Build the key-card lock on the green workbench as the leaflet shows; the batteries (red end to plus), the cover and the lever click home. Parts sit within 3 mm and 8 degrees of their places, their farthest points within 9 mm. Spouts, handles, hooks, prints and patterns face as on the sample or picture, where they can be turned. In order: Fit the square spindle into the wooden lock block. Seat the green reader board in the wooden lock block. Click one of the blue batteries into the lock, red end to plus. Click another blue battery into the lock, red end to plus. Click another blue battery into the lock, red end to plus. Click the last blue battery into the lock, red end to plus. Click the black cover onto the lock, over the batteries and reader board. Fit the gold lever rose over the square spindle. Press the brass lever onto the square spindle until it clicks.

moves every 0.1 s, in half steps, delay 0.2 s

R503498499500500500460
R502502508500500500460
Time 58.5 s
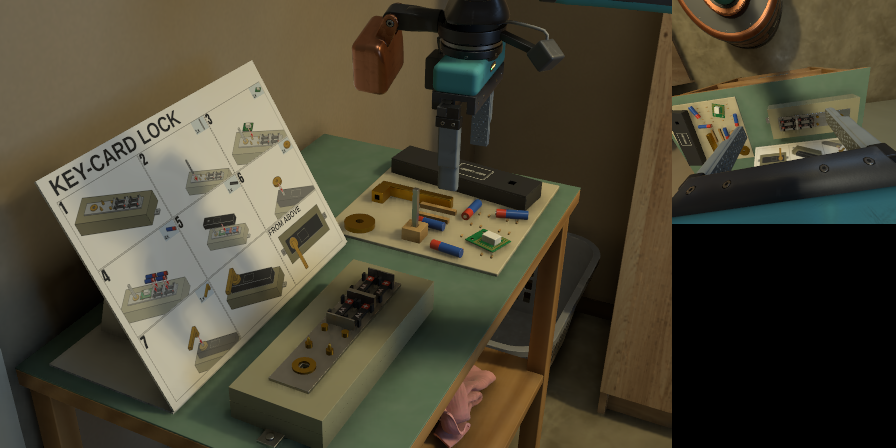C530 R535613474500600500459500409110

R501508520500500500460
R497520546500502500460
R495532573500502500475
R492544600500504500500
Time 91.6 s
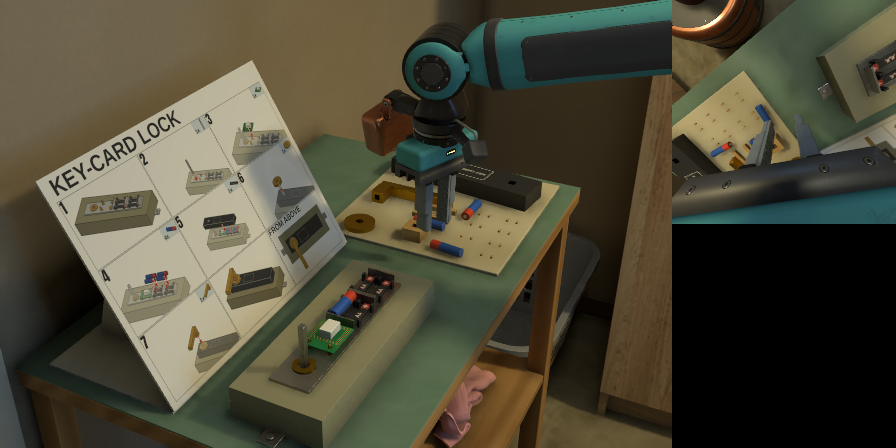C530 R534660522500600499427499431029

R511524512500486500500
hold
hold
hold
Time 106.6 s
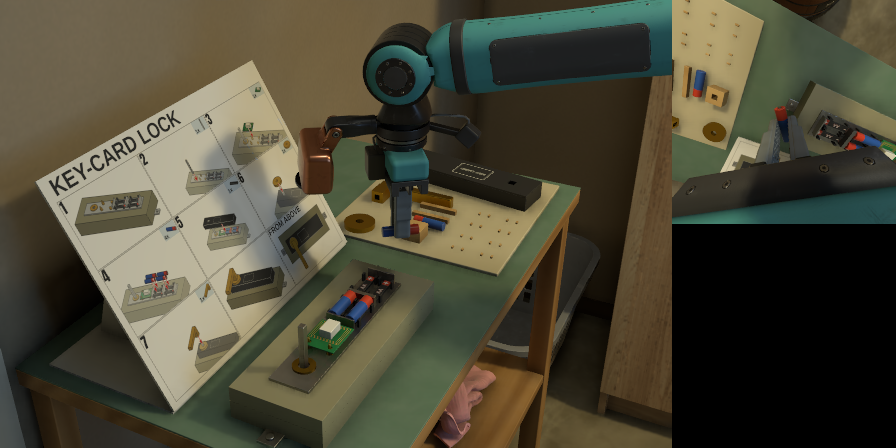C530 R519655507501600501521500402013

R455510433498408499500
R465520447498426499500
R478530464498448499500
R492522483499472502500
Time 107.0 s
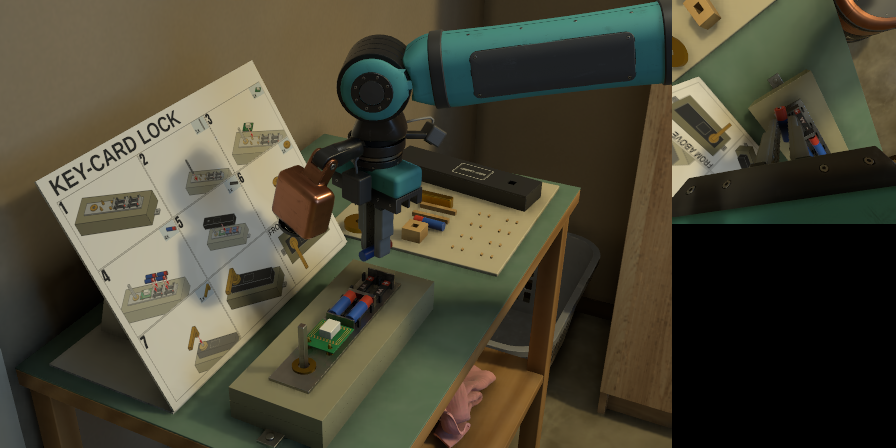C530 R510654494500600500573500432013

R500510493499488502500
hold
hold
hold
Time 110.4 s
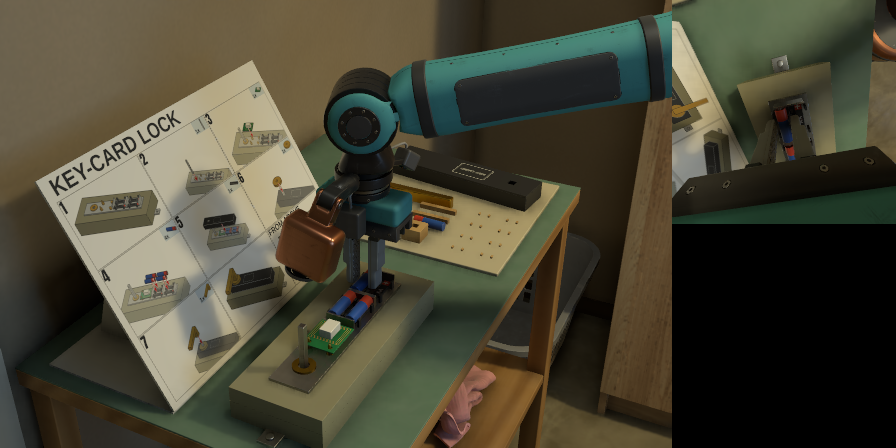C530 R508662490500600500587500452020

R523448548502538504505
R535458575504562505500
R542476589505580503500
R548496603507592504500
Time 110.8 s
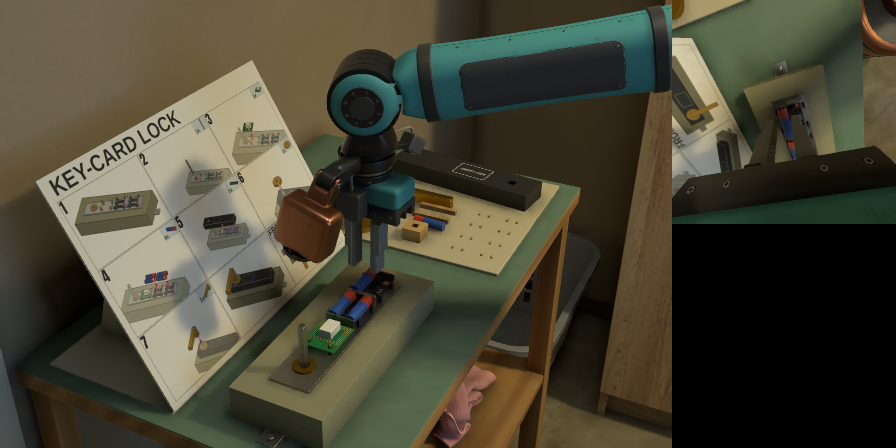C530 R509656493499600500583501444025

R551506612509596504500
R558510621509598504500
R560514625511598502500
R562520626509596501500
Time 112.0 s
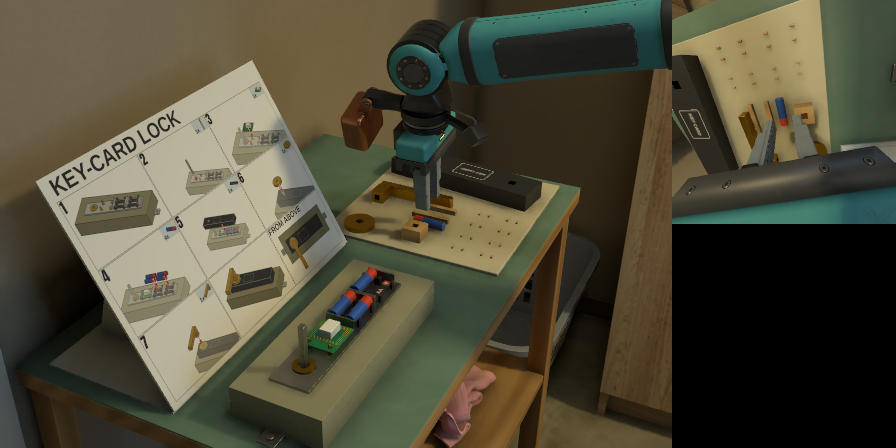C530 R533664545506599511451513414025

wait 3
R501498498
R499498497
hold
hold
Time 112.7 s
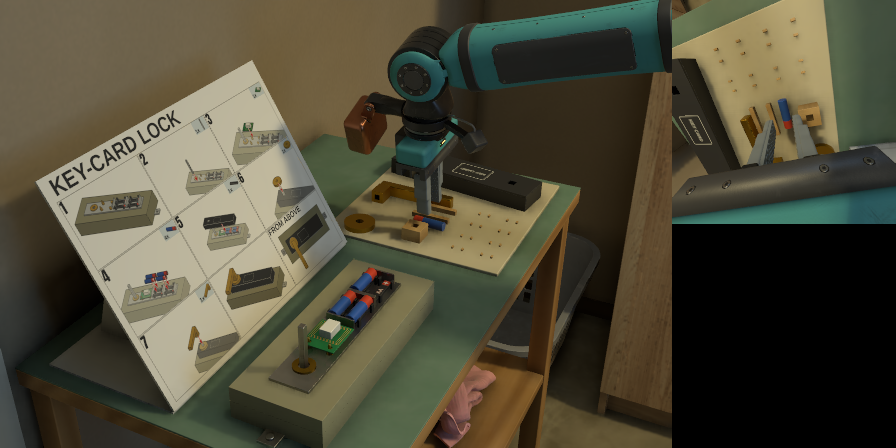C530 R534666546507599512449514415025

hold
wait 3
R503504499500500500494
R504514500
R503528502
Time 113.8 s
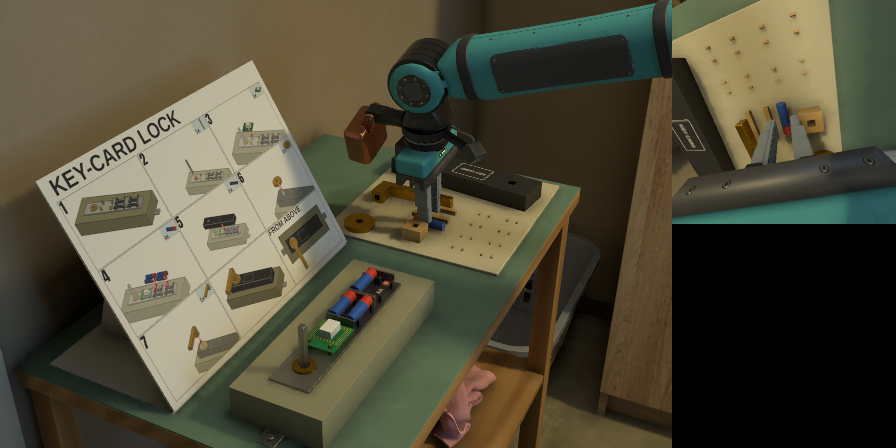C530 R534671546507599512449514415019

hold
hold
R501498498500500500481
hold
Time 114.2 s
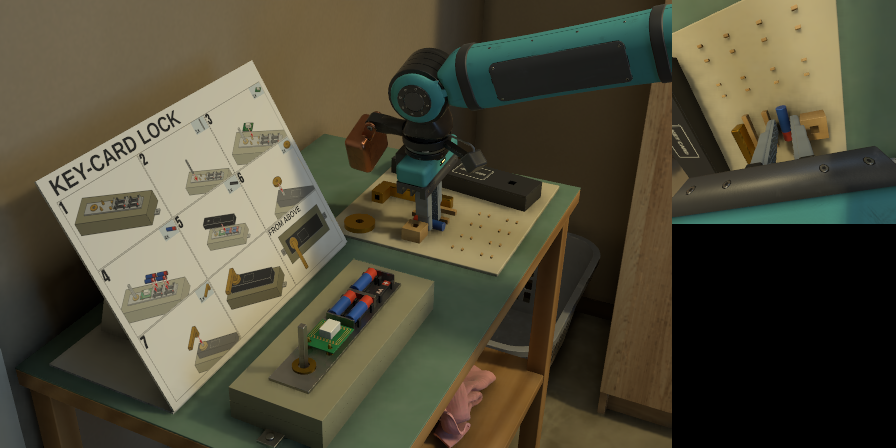C530 R534674547507599512449514415019

hold
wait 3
R501482498500502500500
R500466493499506502500
R492442471495518504500
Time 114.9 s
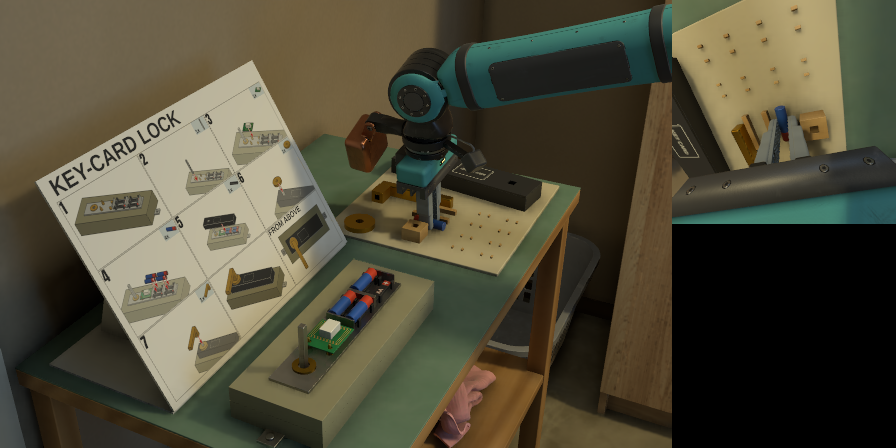C530 R534674547507599512449514415013

R485432443490534508500
R474436414484558514500
R468448398480576520500
R461462384480586527500
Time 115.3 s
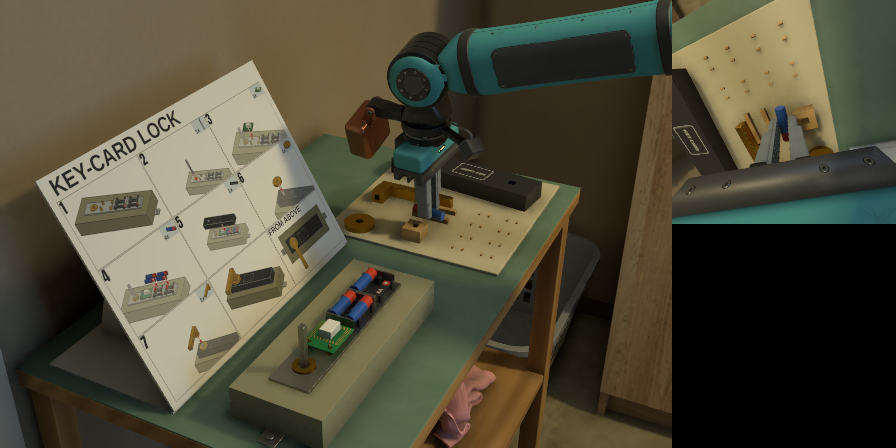C530 R533666543506599509441511420013

R458470377482590531500
R454472368485590533500
R452474369490590534500
R453476374494586534500
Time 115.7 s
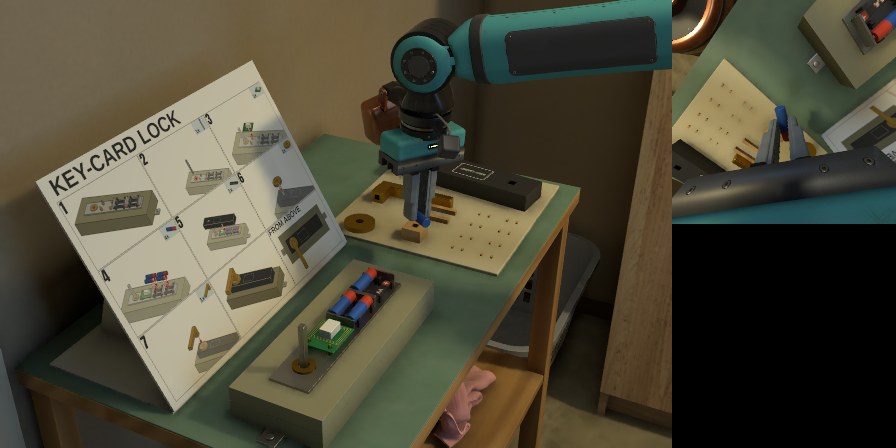C530 R526659524493600498410493457013

R456482384500584533500
R461490394504580531500
R464500401505574529500
R472514425505556522500
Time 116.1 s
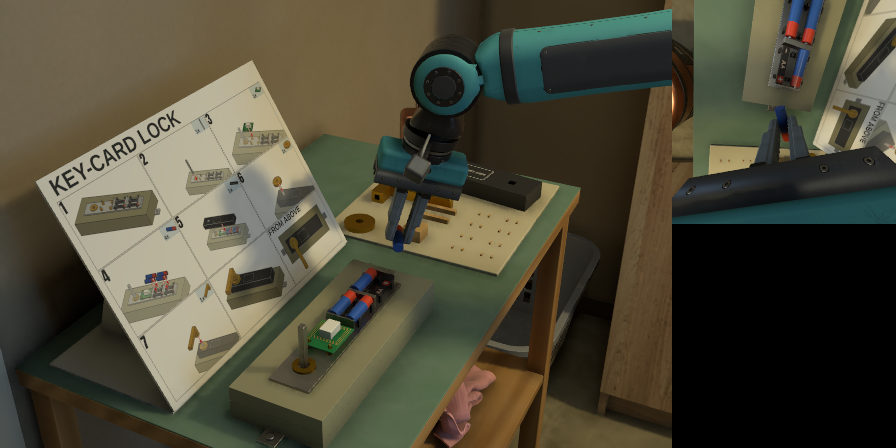C530 R518655502473596503404473508013

R484524451505538515500
R494522480502520508500
R500512493
hold
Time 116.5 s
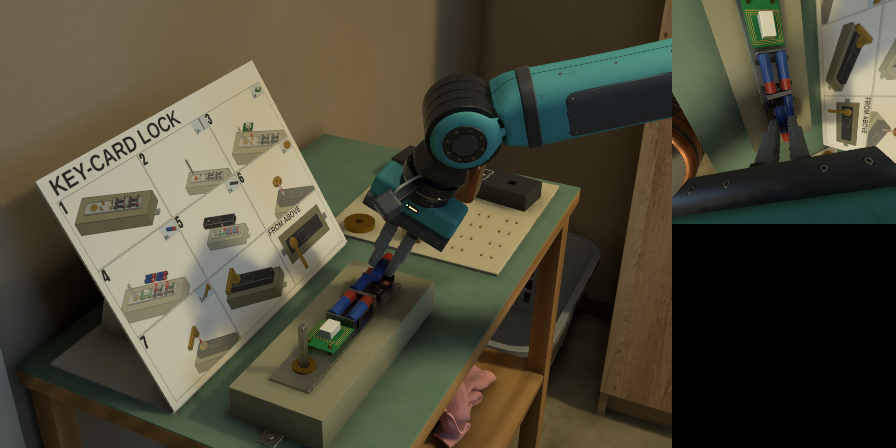C530 R513657488464591519418459541013

hold
hold
hold
hold
R502498501
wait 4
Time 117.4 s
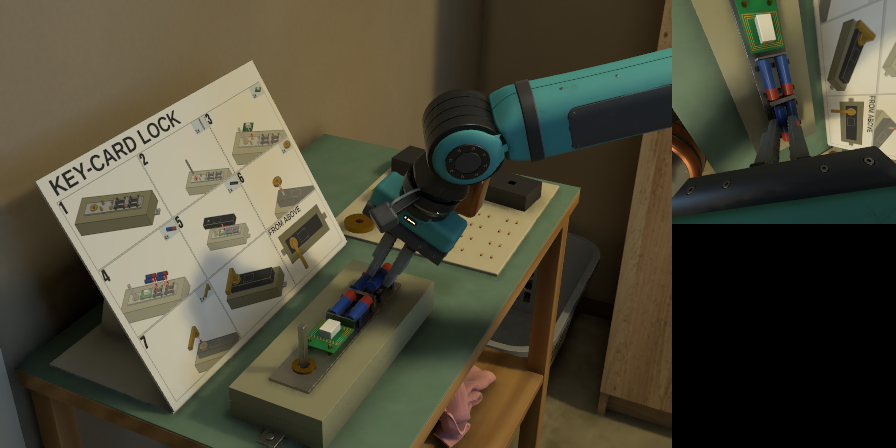C530 R512659487463591520421458544013

hold
R503504499
R503512499
R503518499
R502520501
R502518501
R502516501
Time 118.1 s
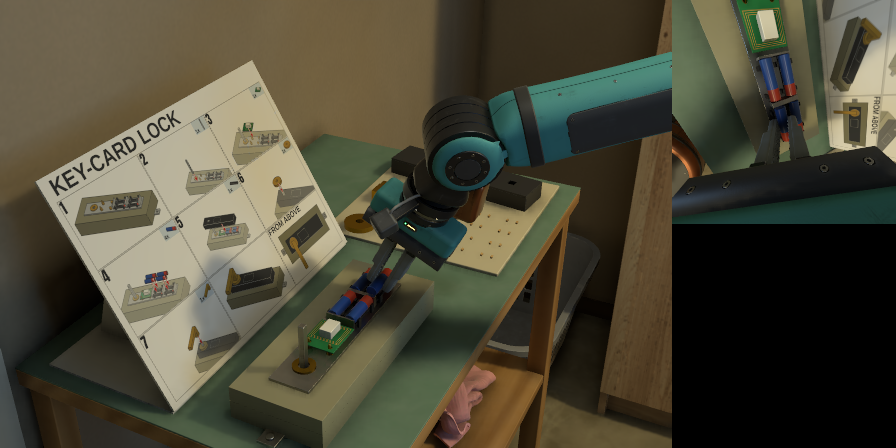C530 R512661487463591520421458544013

R502510501
R503498499
hold
R503496499
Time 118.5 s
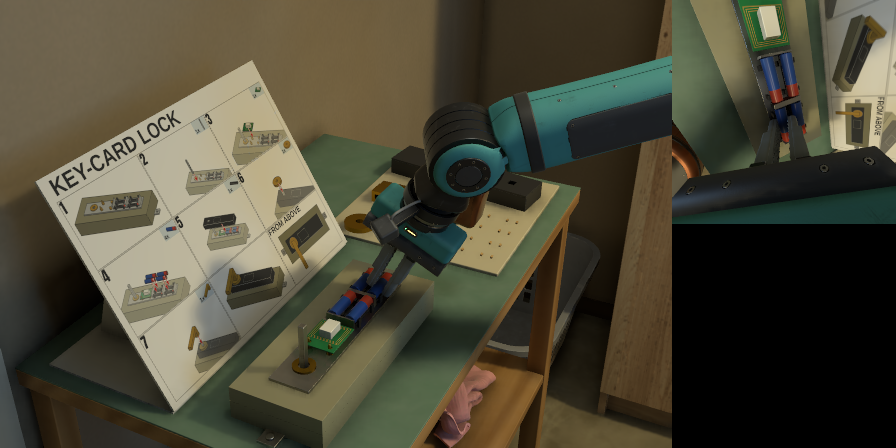C530 R512662487462590520421457544013

hold
hold
R503496502500500500510
R503496502500500500504
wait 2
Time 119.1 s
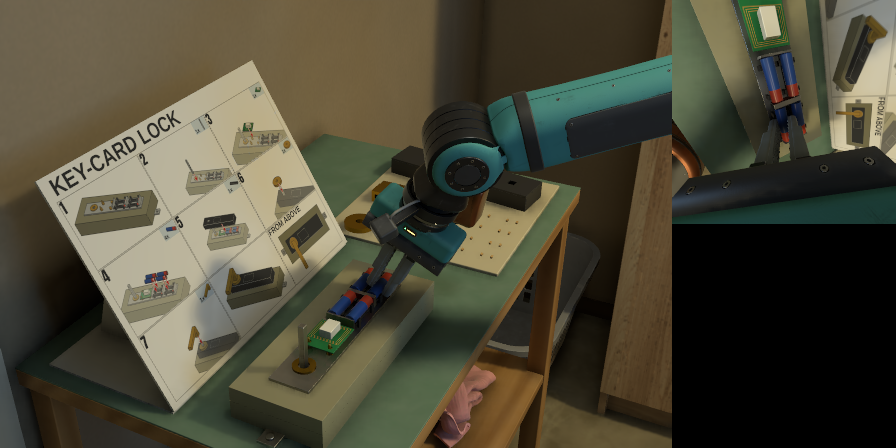C530 R512662487463591520421458544014

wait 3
R508484495
R515468495501496498500
R531452515499488497500
R544448543497476493540
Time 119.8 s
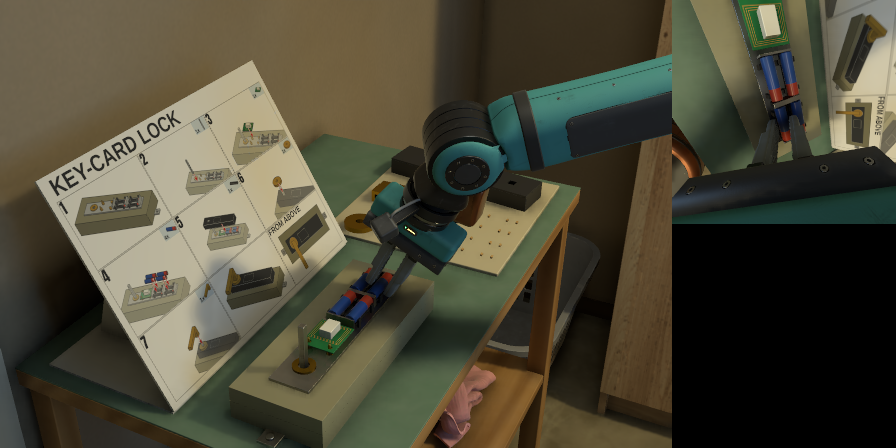C530 R513662487463591520421458544017

R554458582493460488540
R558474609494444484540
R558490631496438481527
R557498640498436482500
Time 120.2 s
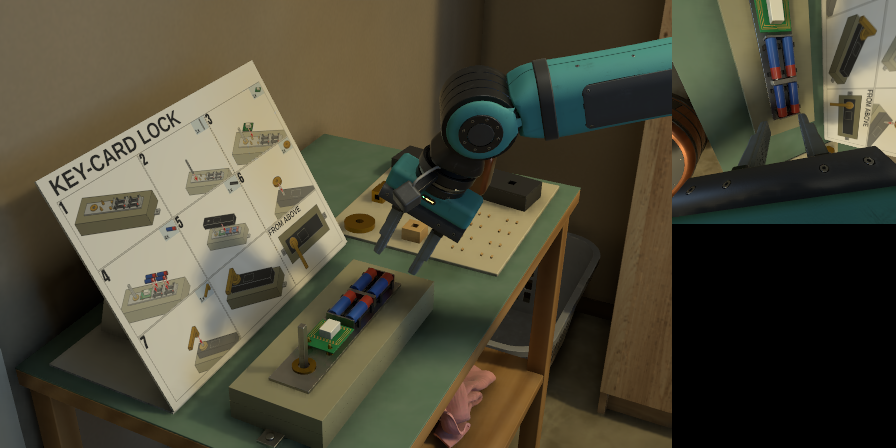C530 R519654493464592514414461534051

R555502643500438481500
R556506646502438482500
R556506646505438482500
R557506647506438480500
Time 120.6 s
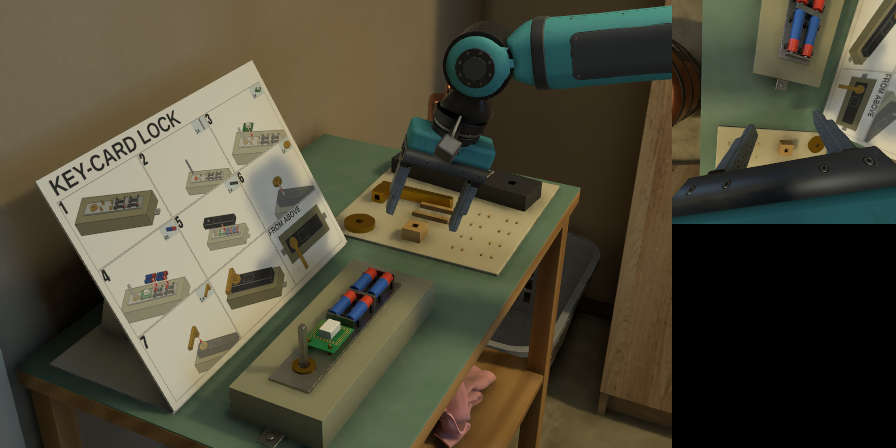C530 R528653516472596499404472500078

R556506648508438481500
R555508650509440482500
R557508651511440483500
R555510650513440484500
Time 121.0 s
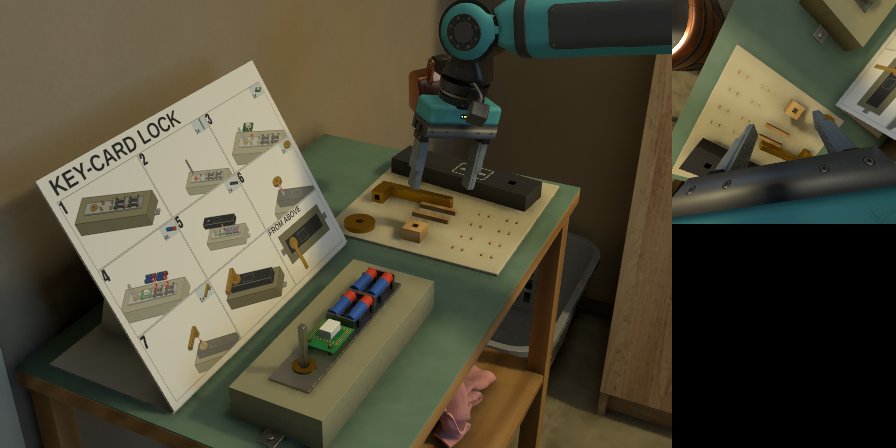C530 R538654542484598493409483464078

R552518644513442484500
R548530631513446487500
R535538597511460490500
R522538557509474494500
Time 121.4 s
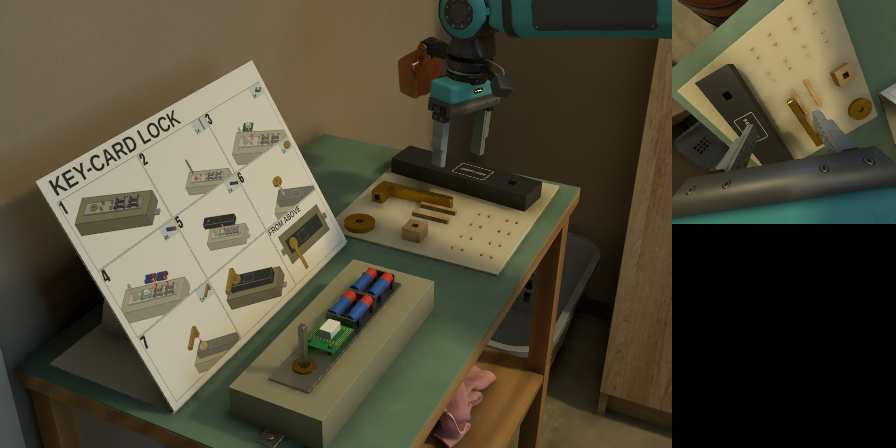C530 R547656568495600495427493433078

R509526523
hold
hold
R499500497
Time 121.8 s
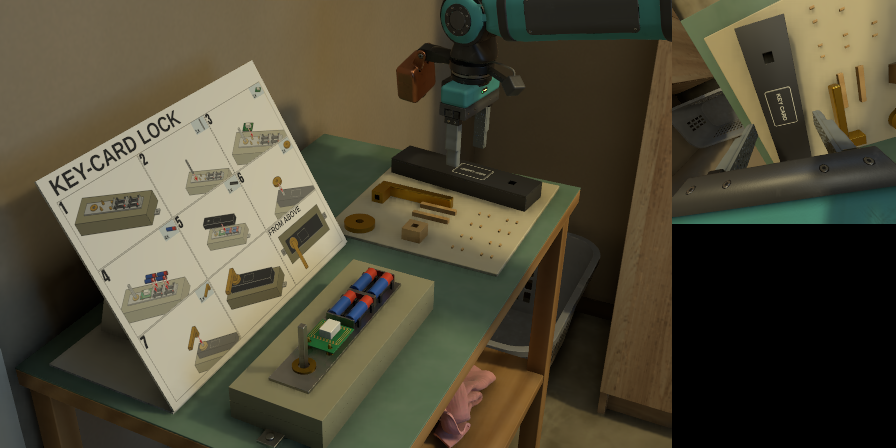C530 R552663581500600499441499419078

hold
hold
hold
hold
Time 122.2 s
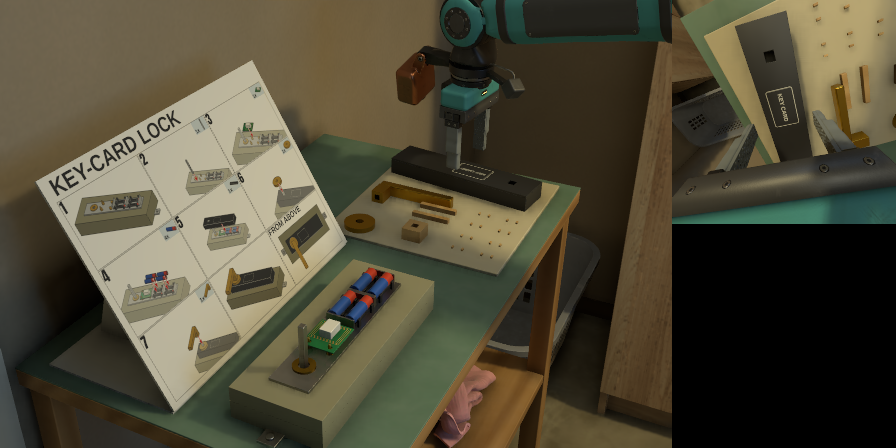C530 R552663582500600500441500419078

R500496496
hold
hold
R499498497
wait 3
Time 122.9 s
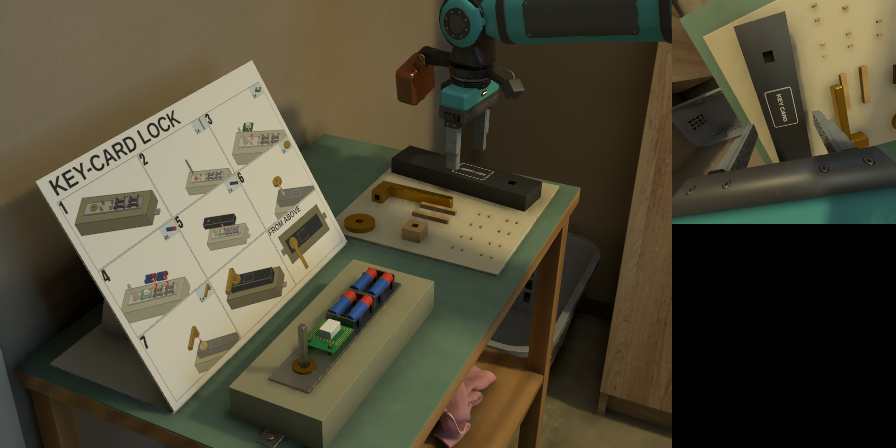C530 R552663581500600500441500419078

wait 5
R502508497500498500494
R502520497
R499536497
R499544497
R499542497
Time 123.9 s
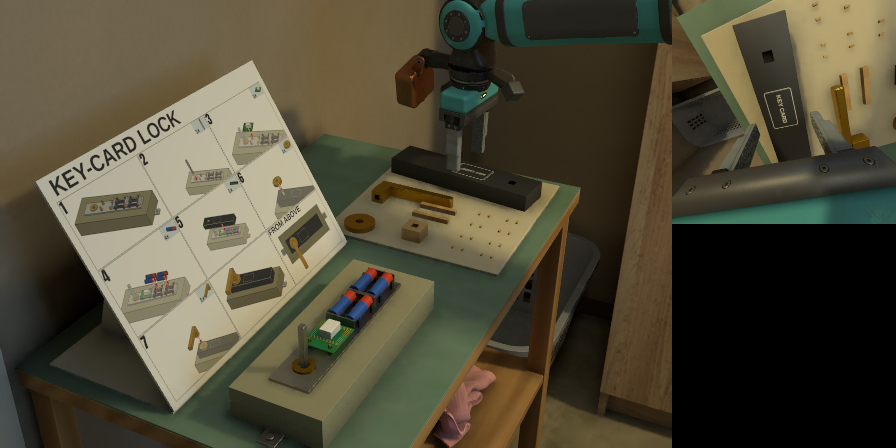C530 R552665581500600500441500419072

R501532498
R501516498
hold
hold
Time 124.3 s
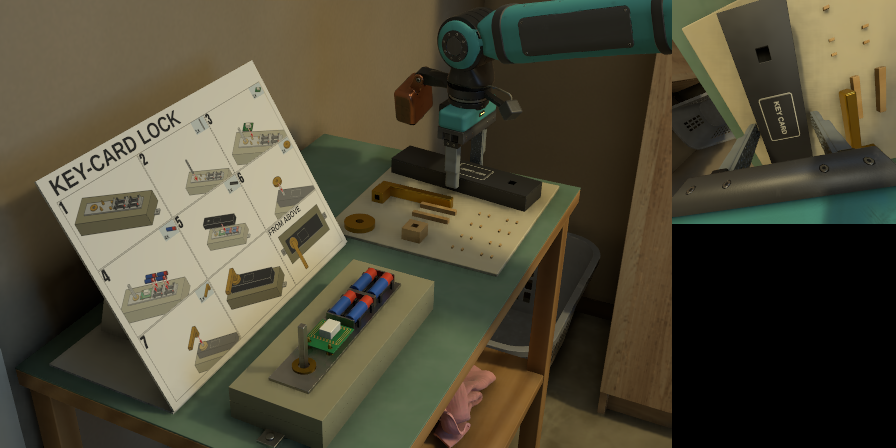C530 R552672581500600500441500419072

hold
R501496498500500500460
R501498498500500500460
R501498498500500500460
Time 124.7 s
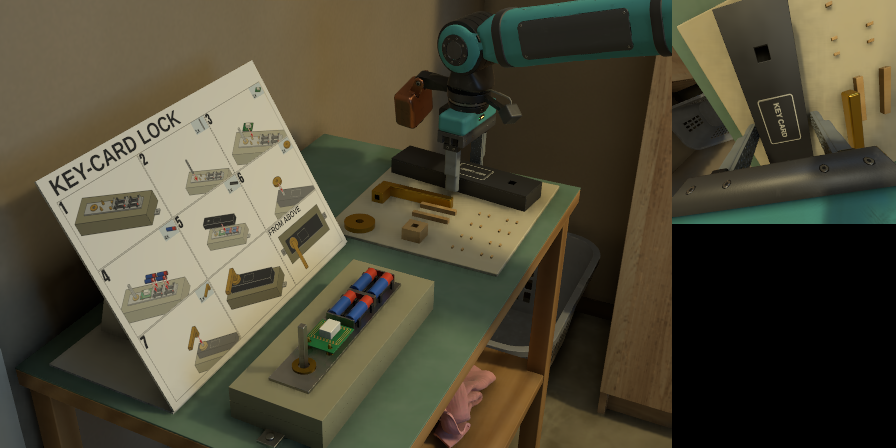C530 R552673581500600500441500419072

R502498497500500500490
R502498497500500500490
R501498498500500500490
hold
R501498498
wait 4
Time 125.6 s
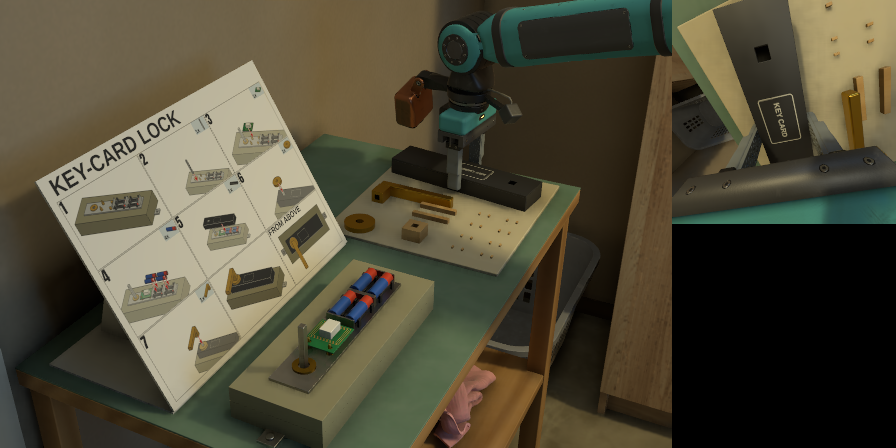C530 R552673581500600500441500419060

R501482498
R500464496
R494438487502506501500
R487424468502512501500
R471420434500526500500
R455430400500538500500
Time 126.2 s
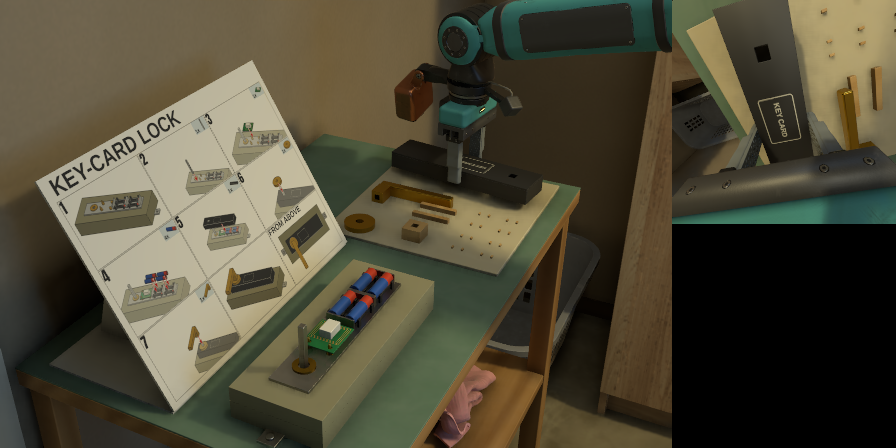C530 R551669581500600500441500419060

R443444375500546500500
R438460364500550500500
R435468361500550500500
R436472359499550502500
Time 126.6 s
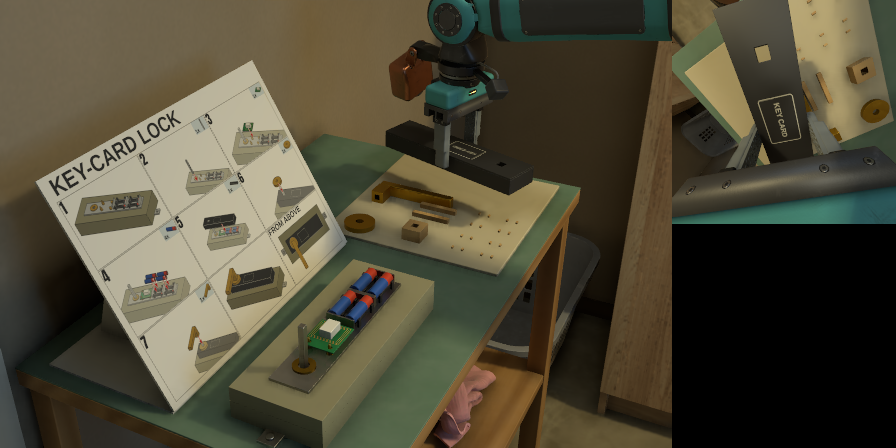C530 R545657566500600500426500433060

R435474358499550502500
R436474359497550501500
R435474358498552499500
R436474359498552499500
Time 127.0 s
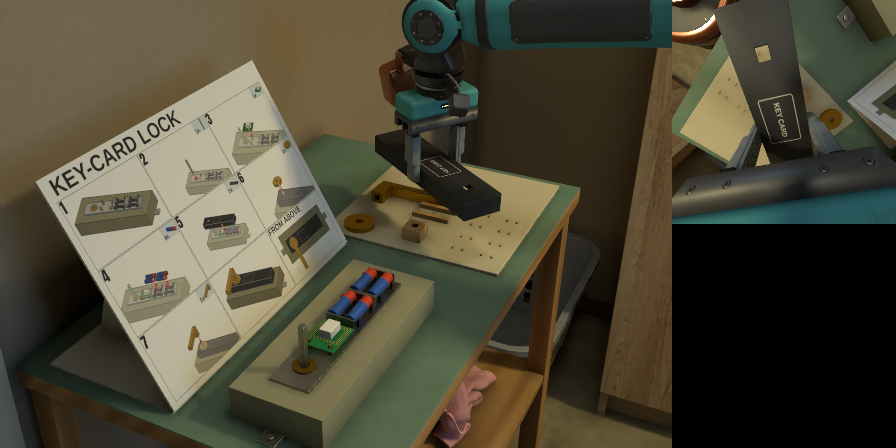C530 R533652542500600501409500458060

R435474358499552502500
R436474359499552502500
R436474359499550502500
R435474361498550499500
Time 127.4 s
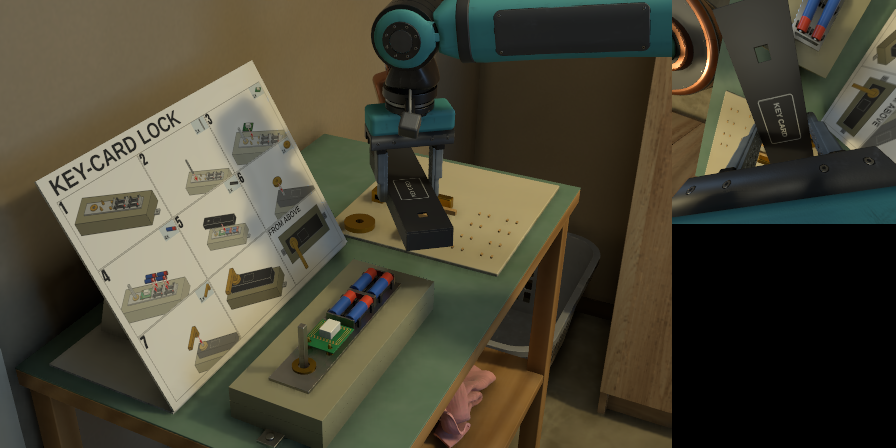C530 R522648518500600501401500489060

R435476361498548499500
R435478361497548501500
R439490365499546502500
R443504378499544502500
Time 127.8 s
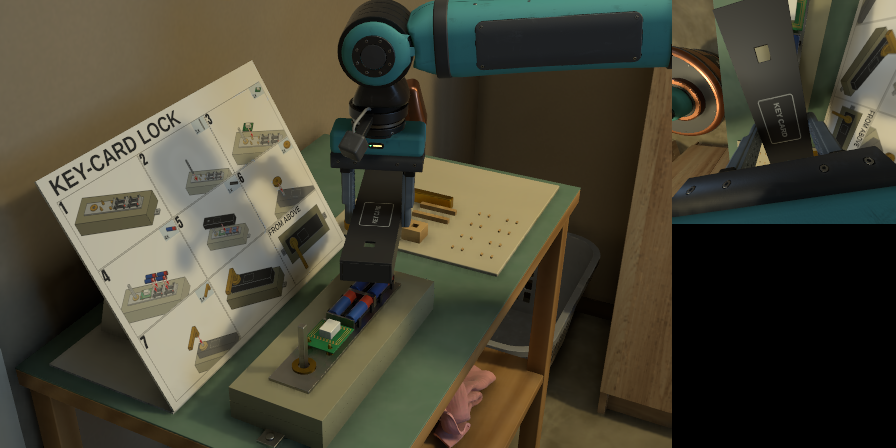C530 R511643493501600501402500520060

R459518412499534502500
R474526448497520501500
R491520480497510501500
hold
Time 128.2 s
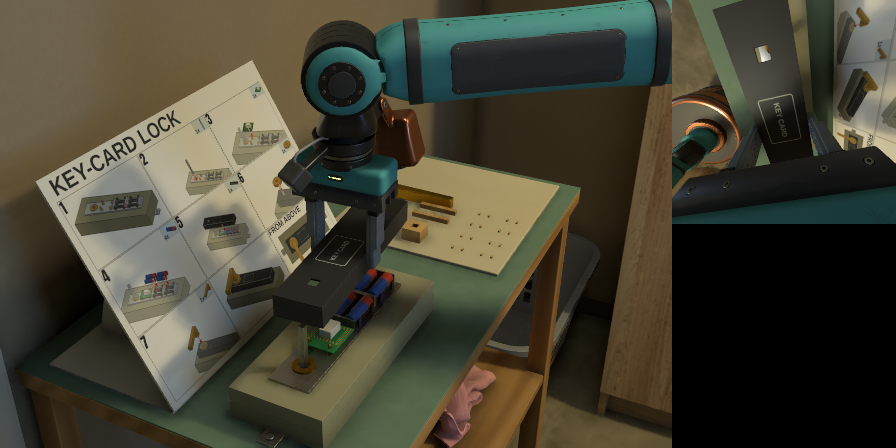C530 R501644472500600501411500545060

hold
hold
hold
hold
R502498504
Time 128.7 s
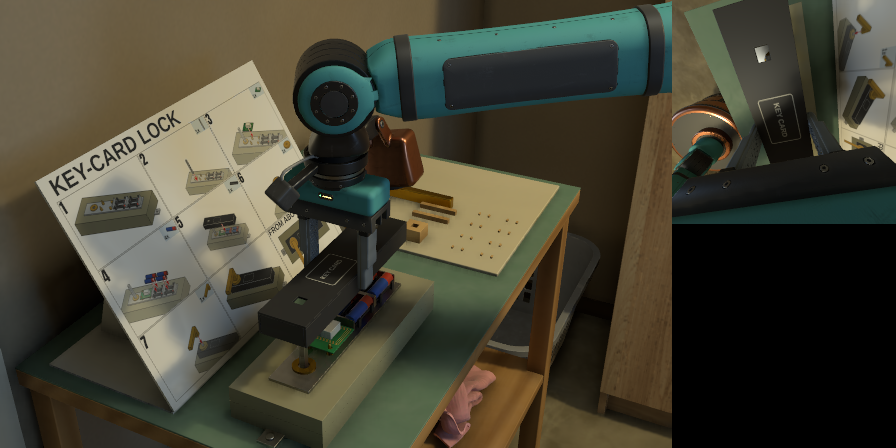C530 R499647469500600500413500548060

R504496505
hold
R503496502
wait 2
R503506502
R503516502
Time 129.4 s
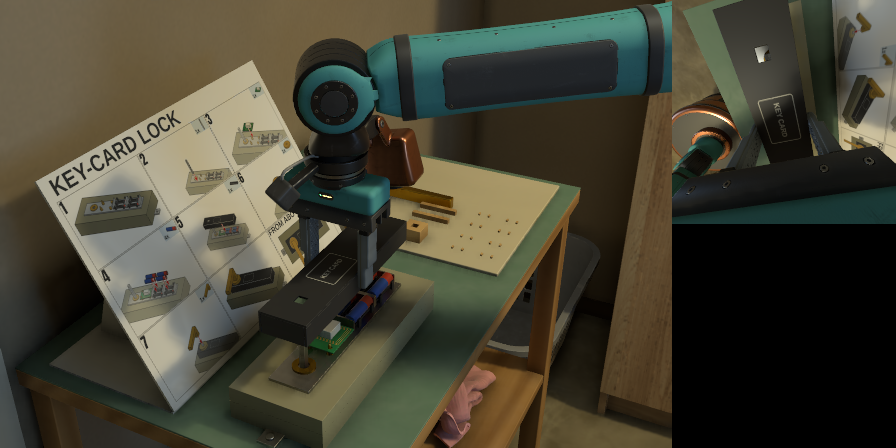C530 R499647469500600500413500548060

R503530502
R502538501500498500500
R503540499
R503540499
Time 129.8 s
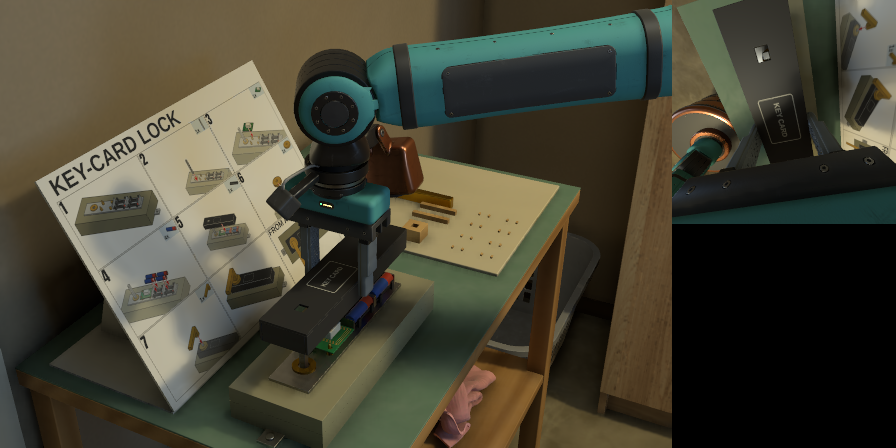C530 R499650470500600500413500548060

R503538499
R503538502
R502534501
R503530502
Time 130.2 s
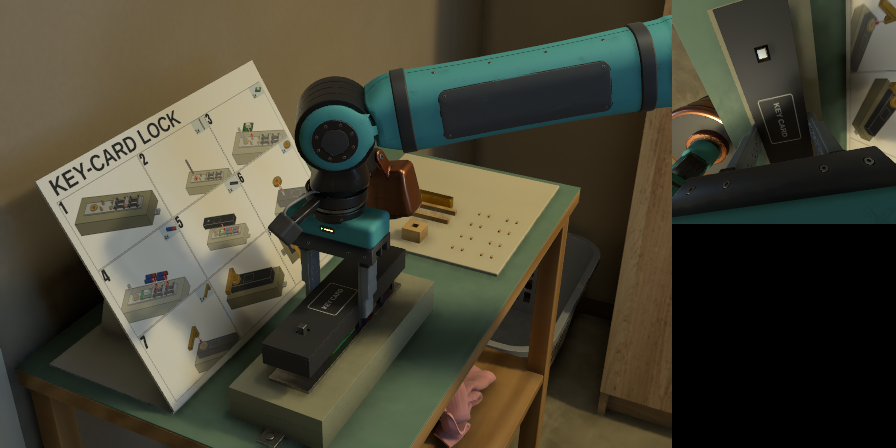C530 R500658469500600500412500548060

R502524501
R502522501
R502518501
R502522501501500498500
